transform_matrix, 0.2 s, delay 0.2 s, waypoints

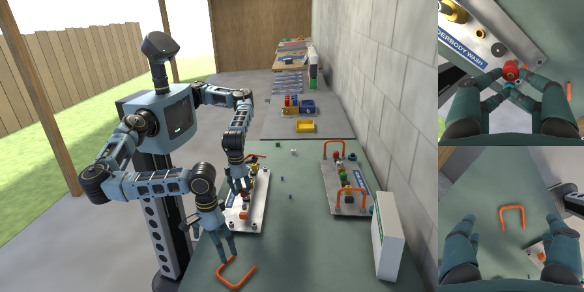R 459 -418 1019, 0 1 -100, -91 42 0, 112, tips 18 -65 131, 19 65 131, -19 65 131, -19 -65 131. L 415 -119 987, -1 1 -100, 80 -61 -1, 21, tips 18 18 130, 19 -19 131, -19 -6 127, -19 4 127. Base. Camera 797 -918 1607, -44 79 -43, 89 43 -12
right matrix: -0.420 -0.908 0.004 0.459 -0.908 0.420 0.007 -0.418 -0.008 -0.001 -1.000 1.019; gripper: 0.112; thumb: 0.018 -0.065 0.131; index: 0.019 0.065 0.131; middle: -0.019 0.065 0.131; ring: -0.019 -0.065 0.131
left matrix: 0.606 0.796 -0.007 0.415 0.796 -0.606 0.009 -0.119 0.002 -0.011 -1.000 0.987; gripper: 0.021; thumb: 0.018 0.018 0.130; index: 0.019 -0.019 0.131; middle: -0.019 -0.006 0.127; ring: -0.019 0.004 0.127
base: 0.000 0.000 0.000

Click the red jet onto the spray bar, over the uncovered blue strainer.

right matrix: -0.420 -0.908 0.004 0.459 -0.908 0.420 0.007 -0.417 -0.008 -0.001 -1.000 1.019; thumb: 0.019 -0.064 0.131; index: 0.019 0.064 0.131
left matrix: 0.604 0.797 0.000 0.415 0.797 -0.604 0.000 -0.131 0.000 0.000 -1.000 0.961; gripper: 0.006; thumb: 0.018 -0.005 0.120; index: 0.019 0.017 0.111; middle: -0.019 0.016 0.113; ring: -0.019 -0.017 0.113
